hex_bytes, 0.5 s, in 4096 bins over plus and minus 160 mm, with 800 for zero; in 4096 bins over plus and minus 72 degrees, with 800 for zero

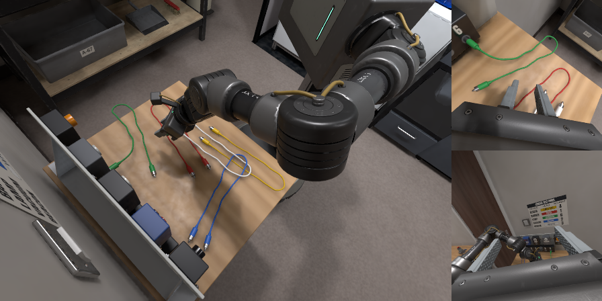R 23 155 672, -36 7 -93, -93 8 37, 110. L -100 621 416, -54 83 17, 28 -1 96, 34. Base. Camera 699, 12 86 49, 99 -14 0

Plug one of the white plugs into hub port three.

8008008008008008000006A5A2F81A71A873966B1C800800800
